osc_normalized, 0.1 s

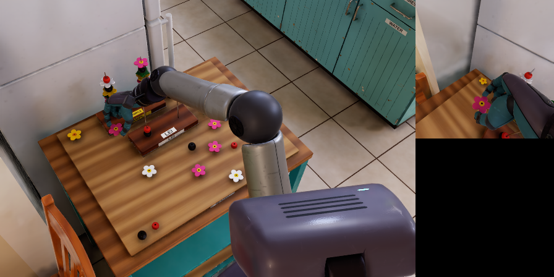R 645 107 183, -10 36 -93, 94 35 4, 22, tips 15 20 124, 15 70 125, 7 45 66, -10 41 60, -22 41 54. Base. Camera -91 335 1141, 47 -35 -81, -58 -82 2

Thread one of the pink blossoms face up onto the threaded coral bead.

[0.025, -0.097, 0.103, 0.000, 0.000, -0.048, 0.84, 0.000, 0.000, 0.000, 0.000, 0.000, 0.000, 0.000, 0.000, 0.000, 0.000, 0.000, 0.000, 0.000, 0.000, 0.000, 0.000, 0.000, 0.000]
